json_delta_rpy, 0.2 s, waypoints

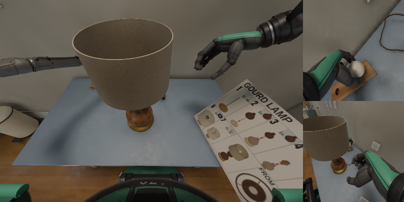R 418 -177 347, -34 47 -81, 82 57 -1, 47, tips 15 16 124, 21 78 125, 4 78 125, -13 78 122, -27 80 110. L 664 239 91, 0 0 -100, -94 33 0, 55, tips 15 -10 125, 24 -81 126, 7 -79 125, -10 -40 66, -21 -39 60. Base. Head 0 45. Camera 142 0 550, 60 0 -80, 0 -100 0

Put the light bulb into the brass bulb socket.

{"right": {"position": {"x": -0.1, "y": -0.1, "z": 0.0}, "thumb": {"thumb_x": -0.2, "thumb_y": -0.2, "thumb_z": -0.4}, "ring": {"ring_x": 0.2, "ring_y": 0.0, "ring_z": -0.3}, "little": {"little_x": -0.3, "little_y": 0.4, "little_z": -0.6}}, "left": {"position": {"x": 0.3, "y": 0.1, "z": -3.2}, "rotation": {"roll": 0.0, "pitch": -0.1, "yaw": 0.0}, "grip": 0.50, "thumb": {"thumb_x": 0.0, "thumb_y": -1.5, "thumb_z": 0.0}, "index": {"index_x": 0.0, "index_y": 5.0, "index_z": 0.0}, "middle": {"middle_x": 0.0, "middle_y": 3.6, "middle_z": 0.0}, "ring": {"ring_x": 0.0, "ring_y": 0.5, "ring_z": -0.3}, "little": {"little_x": -0.6, "little_y": 0.0, "little_z": -0.5}}, "base": {"forward": 0.0, "left": -0.1, "turn_left": 0.0}}
